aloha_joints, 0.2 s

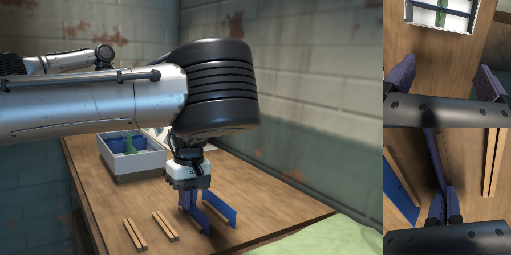R joints 105 54 -125 103 -86 66 163, 508 -331 853, 0 0 -100, -89 45 0, 5. L joints 90 14 -69 32 92 -104 -97, 700 183 1010, -16 -30 -94, -89 46 0, 94. Torso joints 254. Camera -11 -694 1203, 80 55 -26, 58 -82 3
[1.566, 0.241, -1.197, 0.550, 1.601, -1.818, -1.693, 1.00, 1.835, 0.938, -2.185, 1.799, -1.501, 1.155, 2.836, 0.05, 0.254]

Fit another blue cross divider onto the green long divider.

[1.566, 0.241, -1.197, 0.551, 1.601, -1.818, -1.693, 1.00, 1.835, 0.938, -2.185, 1.799, -1.501, 1.155, 2.837, 0.00, 0.254]
